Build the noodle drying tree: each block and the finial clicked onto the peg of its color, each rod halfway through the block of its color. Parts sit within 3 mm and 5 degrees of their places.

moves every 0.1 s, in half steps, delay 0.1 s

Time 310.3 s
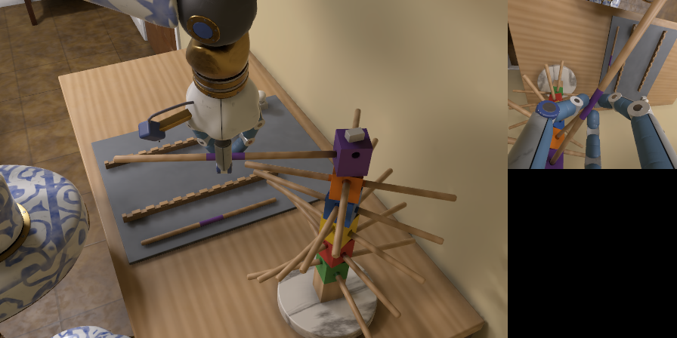C543 R493612372498596527499473596016t500486648i513510647m485510647e415545377

R506500500
hold
hold
hold
R506500500
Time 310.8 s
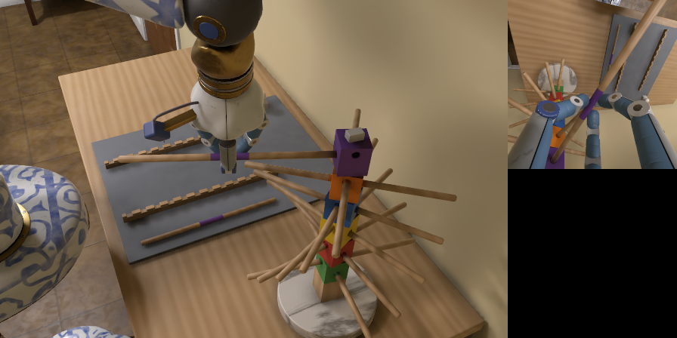C543 R494612372499596527499473596016t500486648i513510647m485510647e416546376

R515500500
R525498501499500502500
R531496502
R541498503
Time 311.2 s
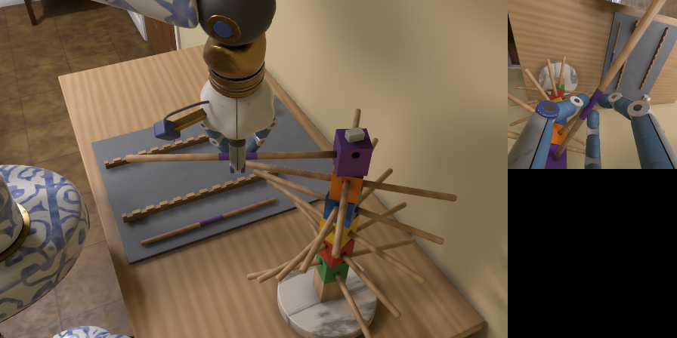C543 R498611372498596527499473596016t500486648i513510647m485510647e419547376

R549500501
R554500500
R556500501500500500500
R549500503
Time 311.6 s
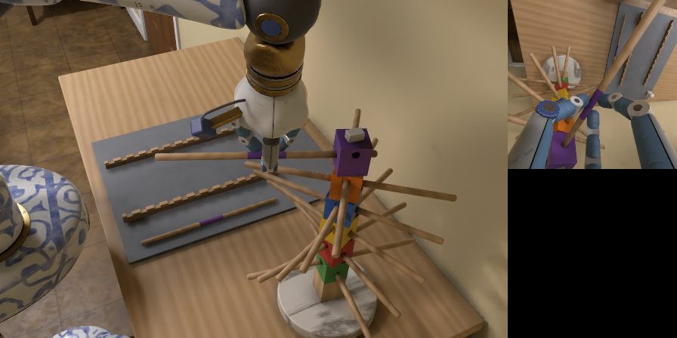C543 R508611373497596527499473596016t500486648i513510647m485510647e429552375

R541500503
R523500500
R508500500
hold
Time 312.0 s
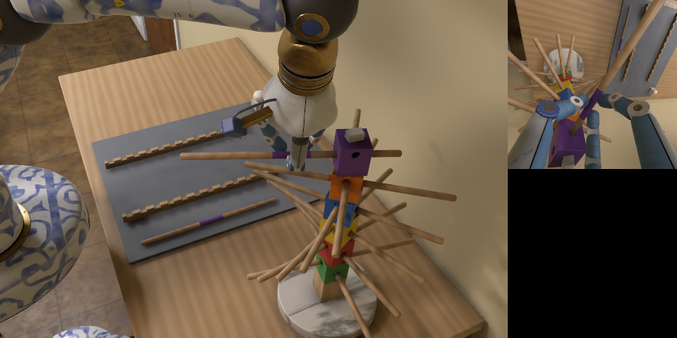C543 R515611373497596527499473596016t500486648i513510647m485510647e437558374

hold
hold
Rt500501500i500499500m500499500
Rt500499500i501500500m499500500
R496500499t500498500i501501500m499501500
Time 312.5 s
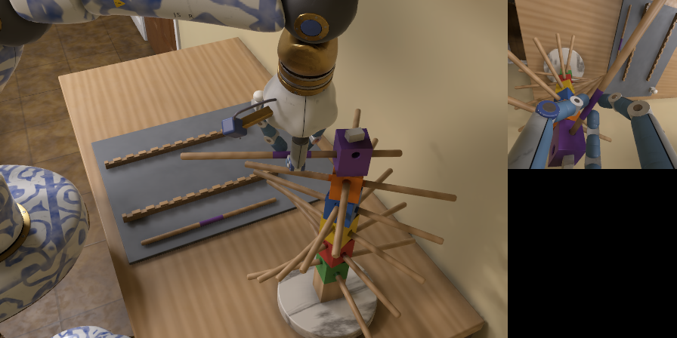C543 R515611373498596527499473596016t500486648i513510647m485510647e437558374

R475500499t500498500i502501500m498501500
R451502499t500497500i503502500m497502500
R426502498501498498500t500495500i503501500
R413502499501498496500t500496499i502500500m499500499
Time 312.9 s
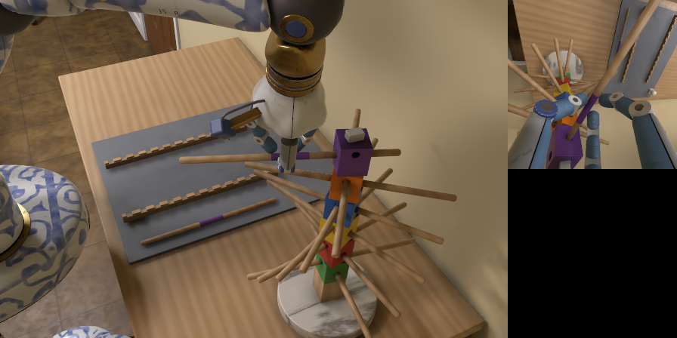C543 R510612373498596527499473596020t500484648i515511647m483511647e432554374

R426502498t500498499i501499500m501498499
R449500498t500500499
R475500499i500499500
R492500500
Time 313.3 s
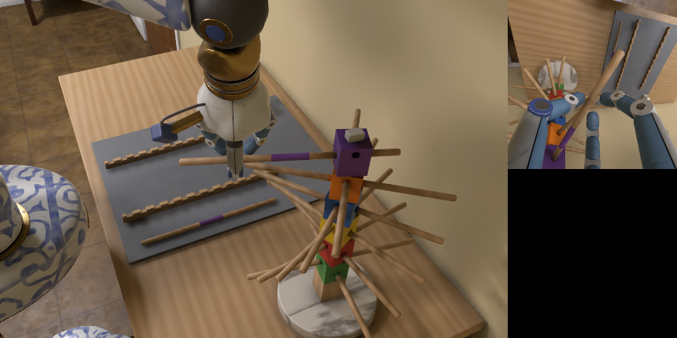C543 R495612373500596527498473596023t500480647i517510647m483510647e417546376

hold
hold
R501500498
R501500496
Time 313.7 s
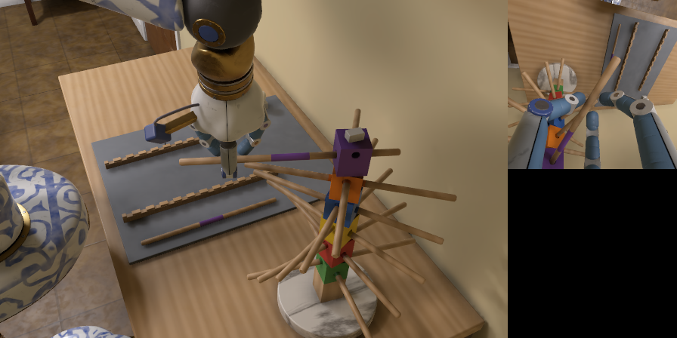C543 R494612373499596527498473596023t500481647i517510647m483510646e416546376

hold
hold
hold
Rt500503501i497498500m502498500
hold
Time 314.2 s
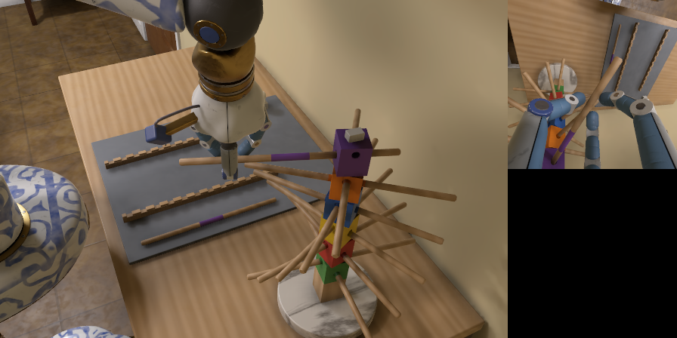C543 R495612372499596527498473596023t500481647i517510647m483510646e417546376

Rt500503501m503499500
Rt500505499m502499500
Rt500505499m502499500
Rt500506498
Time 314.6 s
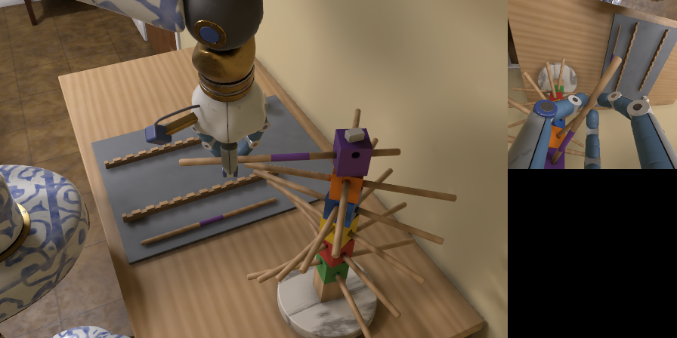C543 R495612372499596527498473596016t500485648i514508647m486509647e417546376

Rt500506498i499499500m502498500
Rt500507498i499498500m503496500
Ri498496499m503495499
Rt500507497i498495498m503494498
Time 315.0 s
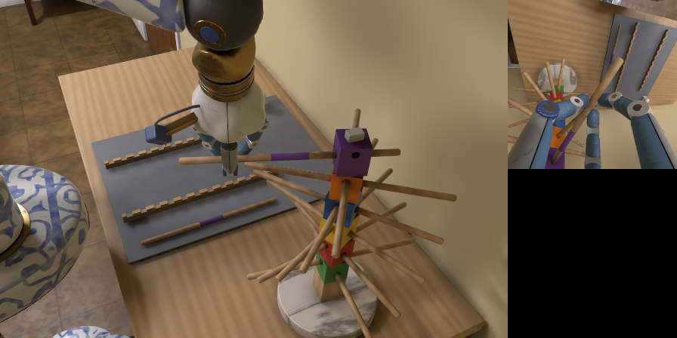C543 R495612372499596527498473596015t500487647i514509647m486509648e417546376

Rt500508497i497493498m501494498
Rt500509495i497493497m500494498
Rt500501499i500499500m500499500
R499494502500498500500
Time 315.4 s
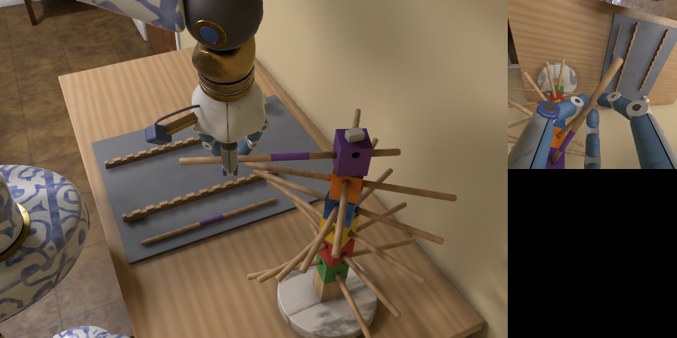C543 R495612372499596527498473596014t500487647i513508647m486509647e417546376

R501490502
R508492502m501499499
R516498500
R529500500
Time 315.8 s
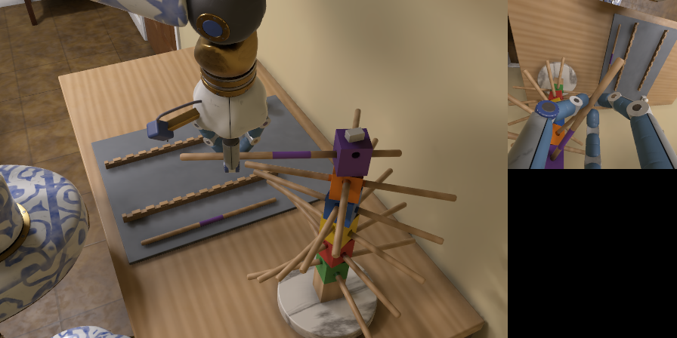C543 R496611372499596527497473596015t500486648i514509647m486509648e417546376

R539500502
R545500502
R549500501
R552500500
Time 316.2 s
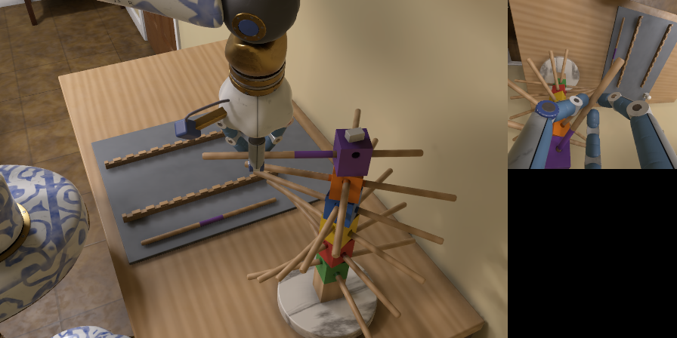C543 R502611373498596527497473596015t500486648i514509647m486509647e424549375

R551502502
R543502502
R533500501
R518498501
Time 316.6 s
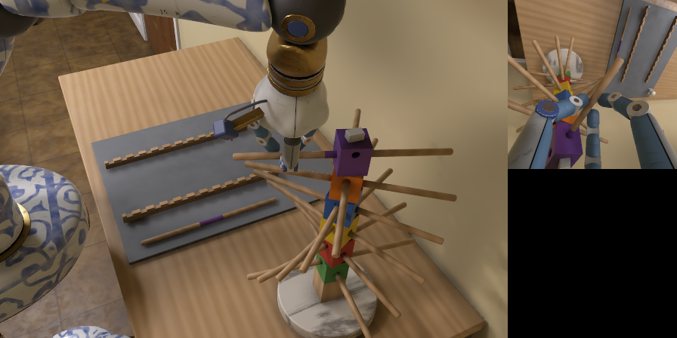C543 R514611373498596527497473596015t500486648i514509647m486509647e434555374

hold
R500500500
hold
Rt500502499i500499500
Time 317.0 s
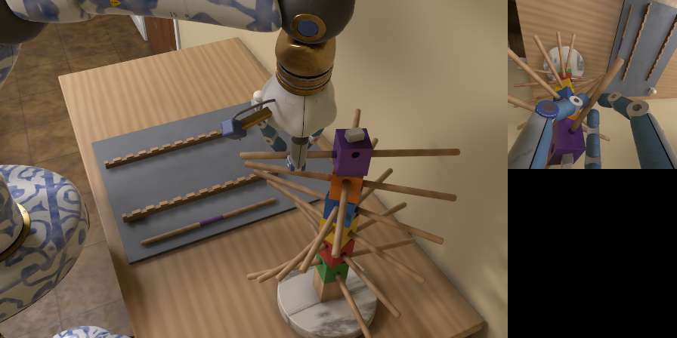C543 R515611373499596527497473596015t500486648i514509647m486509647e437557373

Rt500501500m500499500
Rt500499500i501500500m499500500
Rt500498500i501501500m499501500
Rt500498500i502501500m498501500
Rt500497500i503502500m497502500
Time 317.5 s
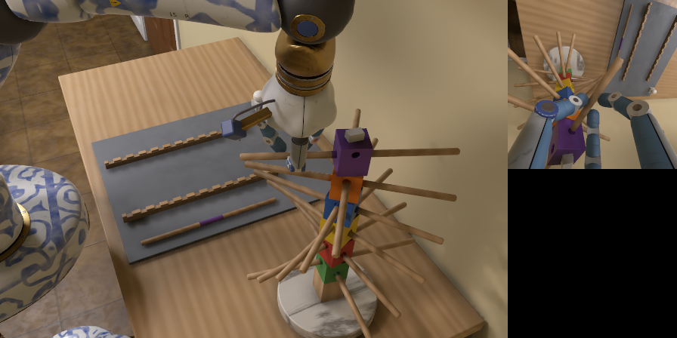C543 R515611373499596527497473596017t500484648i514509647m486509647e437557373

Rt500495500i503502500m496502500
Rt500497499i502500500m498500500
Rt500499499
Ri500499499
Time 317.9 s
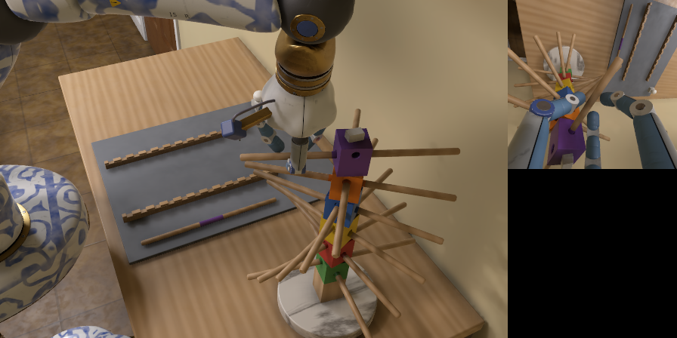C543 R515611373499596527497473596024t500480648i517511647m483511647e437557373

hold
R499486496
R500466492500502500500
R491452495498510501500m501499499
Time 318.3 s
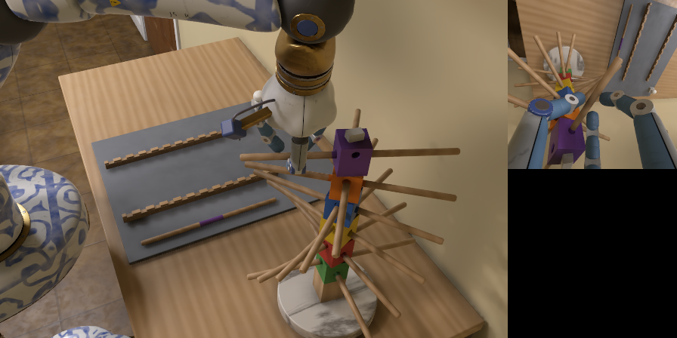C543 R515610373499596527497473596023t500480647i517510646m483510647e437557373

R477448508496520505500
R457468534495534509500
R440504558496550513500
R435536569494558515500
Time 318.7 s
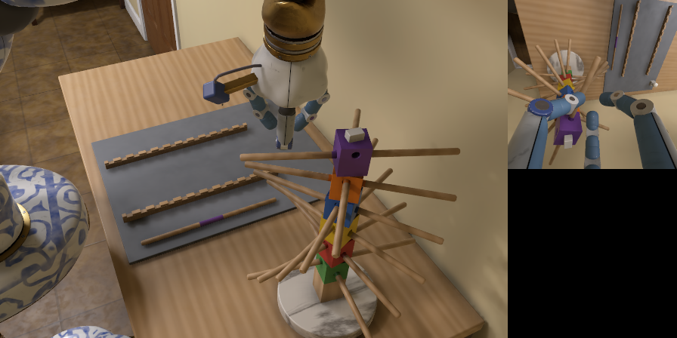C543 R511602375500597525512475596022t500480647i517510646m484510646e432554375

R441552564493562517500
R451560557493564517500
R457562550494566515500
R461562545492566512500
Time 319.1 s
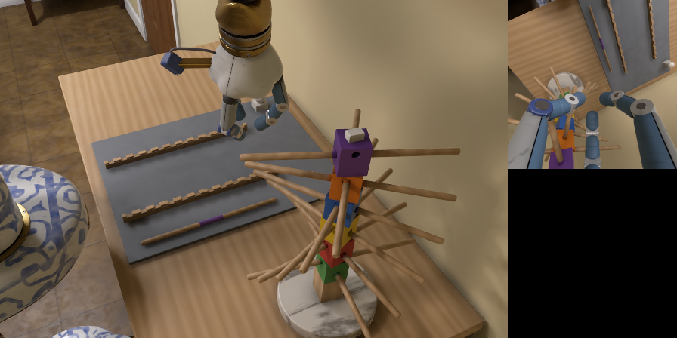C543 R499611388499598521554482582022t500480647i517510646m484509646e418546383

R464564542492566512500
R467566538492566512500
R469564537494566513500
R472564534493566510500
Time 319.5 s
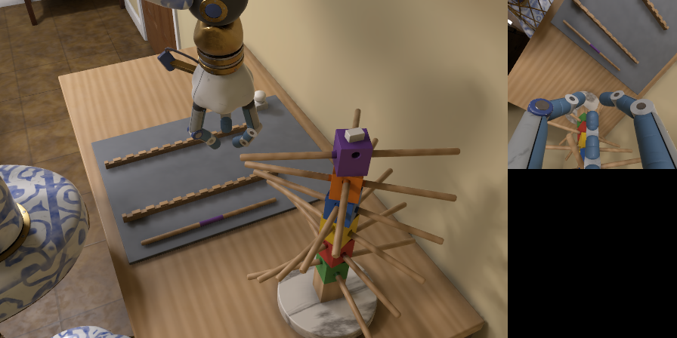C543 R491625397500599516587492548022t500480647i517510646m484509646e412544386

R472566532493568510500
R475568530493566509500
R475570530493566509500
R477574529494568507500
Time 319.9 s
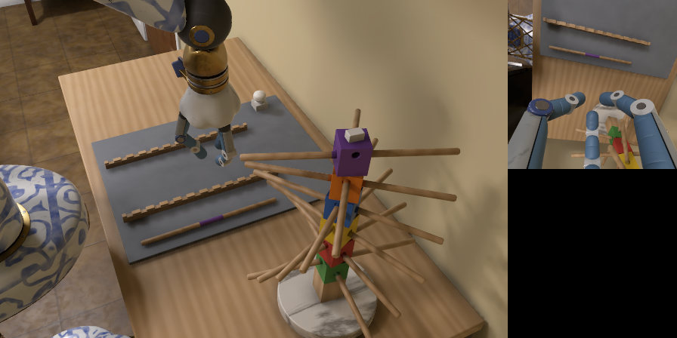C543 R486637403500599512600499508022t500480647i517510646m484509646e411544389

R478576527494568507500
R478578525493566504500
R478582525493566504500e524516540
R478590525493566502500
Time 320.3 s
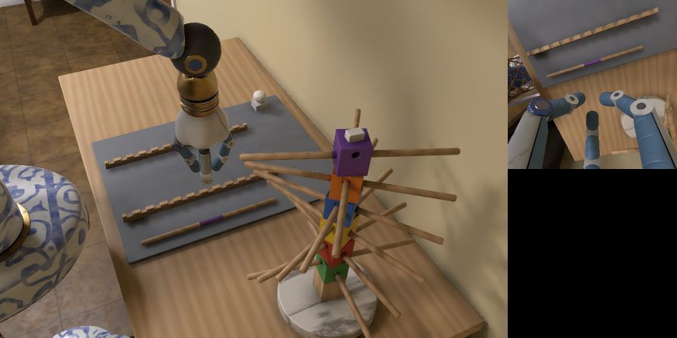C543 R481655410500600507590503456022t500480647i517510646m484509646e415546394

R481598524493568502500
R484600519493564502500
R488598513496554501500
R492582508496540499500
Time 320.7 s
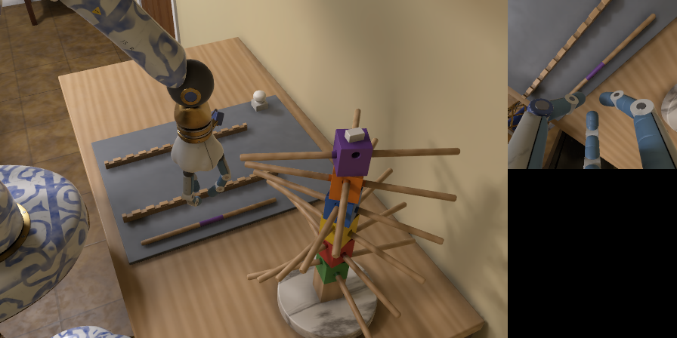C543 R477675414499600502559502419022t500480647i517510646m484509646e424552404

R497560503498526499500
R499532502498514499500
R500512500501506498500
hold
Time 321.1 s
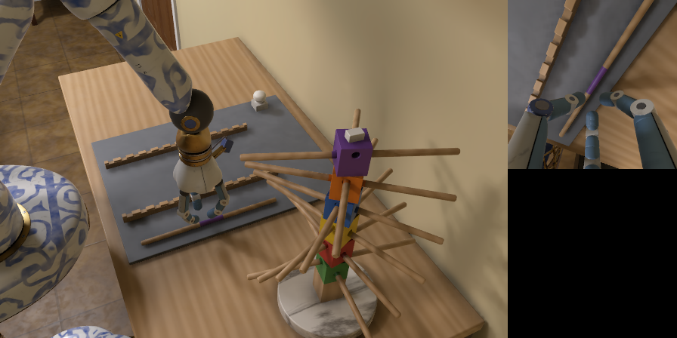C543 R476689415499600500541500409022t500480647i517510646m484509646e431558411

hold
R500502500
R500518500
R501532498500498500500
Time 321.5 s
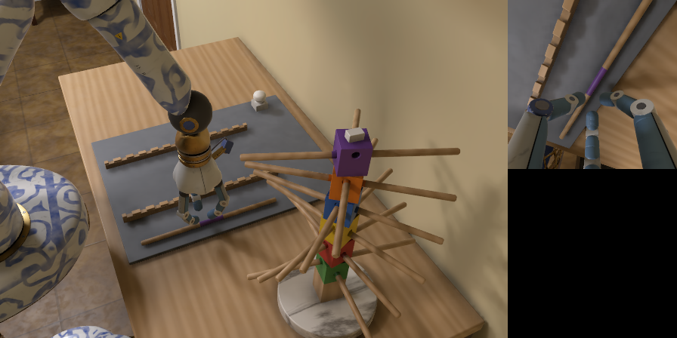C543 R476689416500600500540500408022t500480647i517510646m484509646e431558411

R502536499
R502530499
R505518489
R510506478
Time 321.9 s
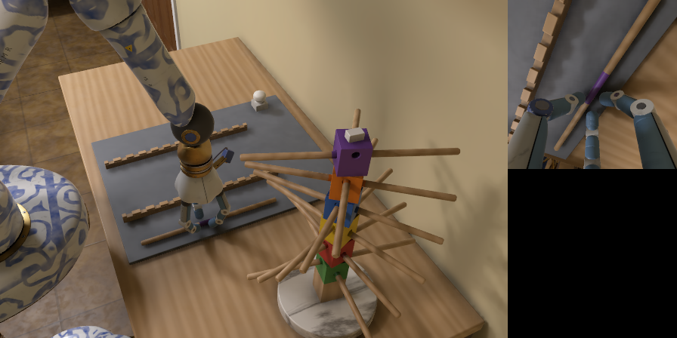C543 R476696415500600500541500409022t500480647i517510646m484509646e436562412

R511502474504500501500
R508502477509500505500
R506502485513500506500
R505502489517500507500
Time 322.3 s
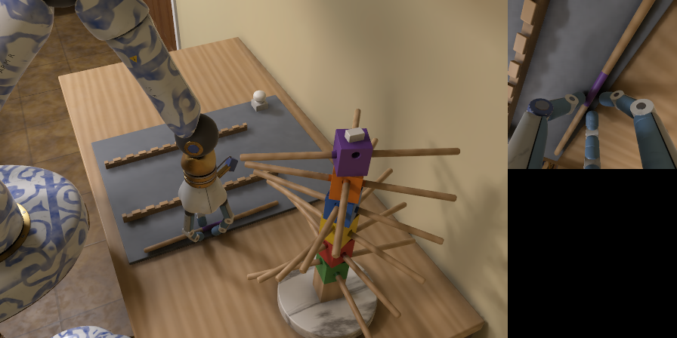C543 R478697411499600503541503409022t500480647i517509646m484509646e439563407

R505504491517500507500m499501501
R504506493516500509500i500501501
R504506493516500509500
R504508493517500507500i501502502m499503502
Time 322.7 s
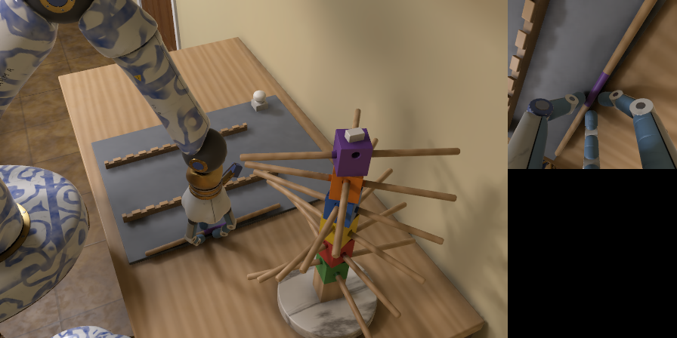C543 R479697409494599514540515410020t500480647i516508646m484507646e443564397

R504508493515500506500i501503502m499504502
R503506497512500503500m498506503
R502504501508500502500i500500499m499504502
R498502499m500501500
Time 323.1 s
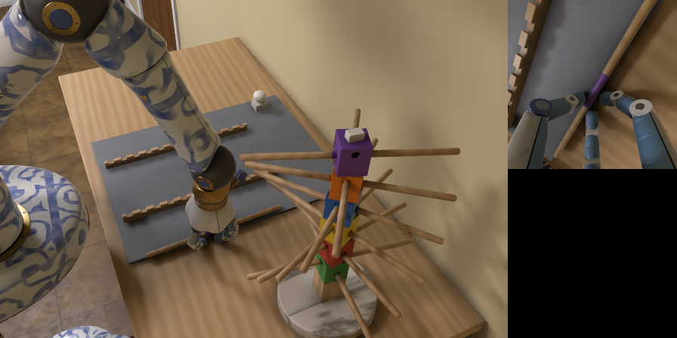C543 R479698408490597524539526412022t500481647i516510647m484510647e447566389

hold
hold
hold
Rt500506500i497498500m502498500
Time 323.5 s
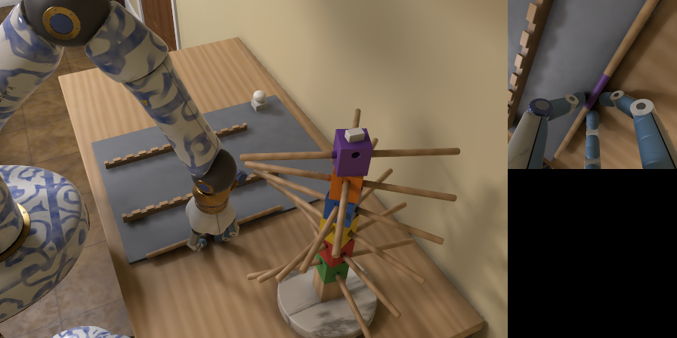C543 R479698408489596525539528412022t500481647i516510646m484510647e447566388

Rm504497500
Rt500507500
Rt500507499m503497500
Rt500508498m503496499
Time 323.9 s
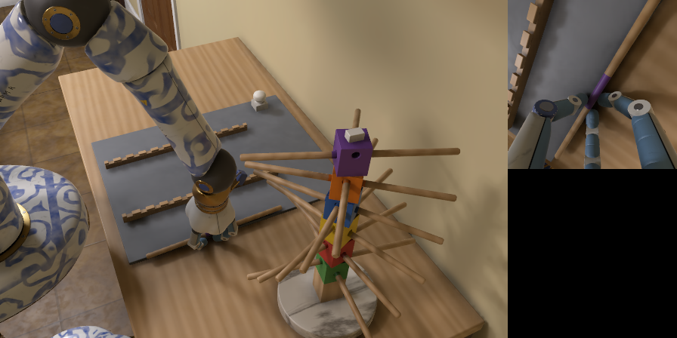C543 R479698408489596525539528412016t500484648i514508646m486508647e447566388

Rt500510497
Rt500511496i499498501m503495498
Rt500513494m502495497
Rt500514493i498496501m501495498
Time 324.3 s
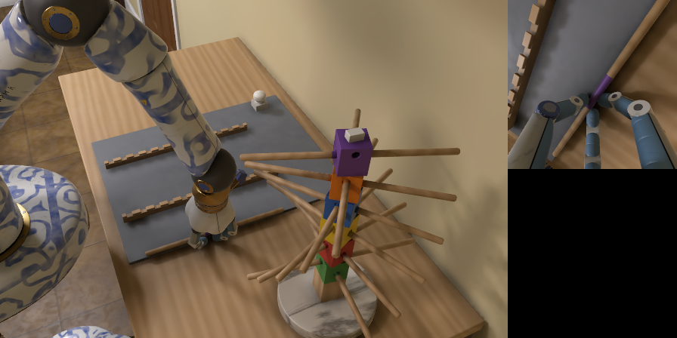C543 R479698408489596526539528412014t500486648i514509647m487508647e447566388

Ri498494499m500495498
Rt500513493i498493498m500494498
hold
R500500500t500501499m500499500
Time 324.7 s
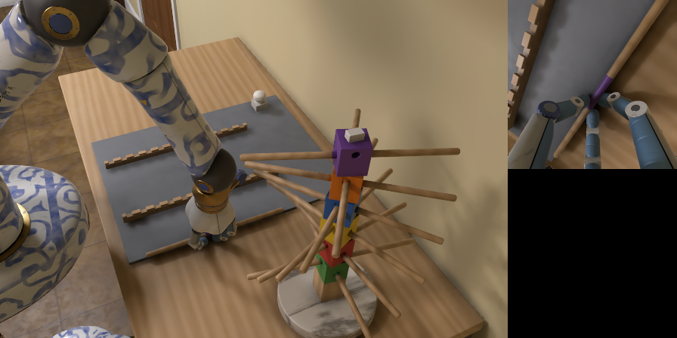C543 R479698408489596526539528412013t500488647i513509648m486509647e447566388

R497488503
R495474509t500501500
R494460513498498499500t500503499i498496499
R498452516496494501500
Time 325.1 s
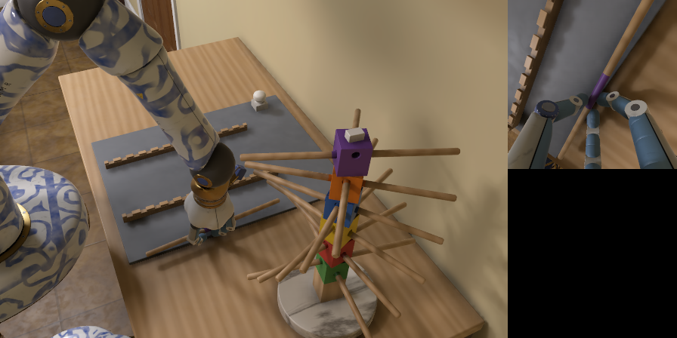C543 R479695409489596525539528412015t500485648i514506647m487509647e445564389

R505436518494488500500
R516420519490480497500
R526400520487470496500
R538384521485462494500
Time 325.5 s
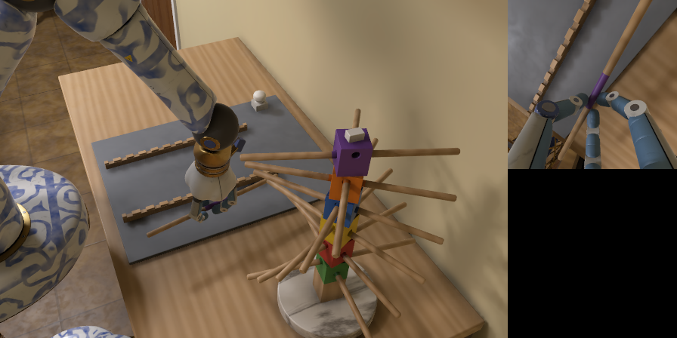C543 R480680413488598519549522416014t500485648i513507648m487509647e437558394

R549378520484458489500
R555378517483452485500
R560380517484448481500
R562382517486448475500
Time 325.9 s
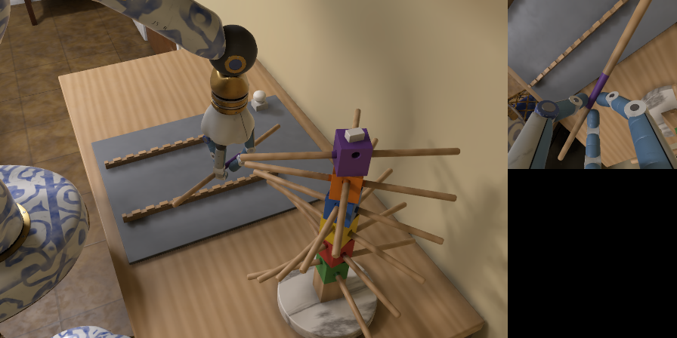C543 R491655416493600504574508434014t500485648i513507648m487509647e427552397

R567386514488448470500
R571388513489448466500
R576392511490448462500
R581398508491452458500
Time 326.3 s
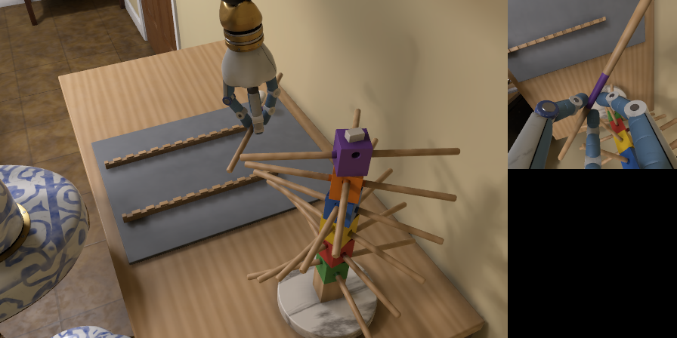C543 R503634419512599497591488461014t500485648i513507648m487509647e421549397

R586406505491458456500
R591416502491464456500
R585436499494472463500
R572460493495480474500
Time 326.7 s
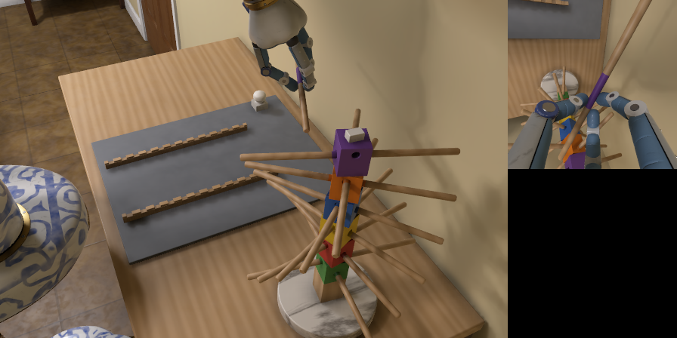C543 R524612420544590499590456495014t500485648i513507648m487509647e419548396

R550482485496490484500
R526494480498496491500
hold
hold
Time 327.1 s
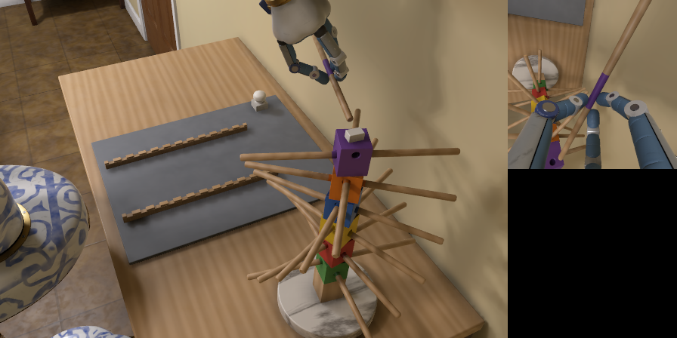C543 R533608417553585501585447502014t500485648i513507648m487509647e422549395

R500502500
hold
R501500498
R501498498502500501500
